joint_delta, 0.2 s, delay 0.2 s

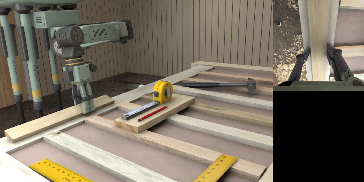R joints -17 101 88 97 -95 -89 10, 696 -282 63, 12 -1 -99, 99 0 12, 51. Torso joints 570. Camera 1464 -842 385, -64 71 -28, 75 66 -6

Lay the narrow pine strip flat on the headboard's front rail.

R503500502498500497501512
